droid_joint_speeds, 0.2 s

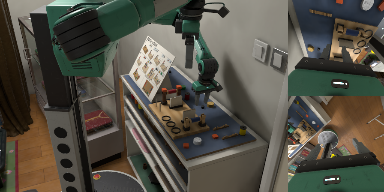R joints 132 61 -110 117 -65 97 -126, 467 -306 559, 0 0 -100, 0 -100 0, 110. L joints 76 27 -105 94 77 -79 9, 541 127 147, -9 15 -99, -88 -48 0, 40. Torso joints 798. Base. Camera 460 -1191 911, -13 86 -49, 99 14 -2

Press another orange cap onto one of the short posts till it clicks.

[0.01, 0.00, 0.00, 0.00, 0.01, 0.01, 0.00, 0.00, -0.10, -0.44, 0.06, -0.62, 0.05, 0.27, -0.19, 0.63, -0.004, 0.000, 0.000, 0.00]
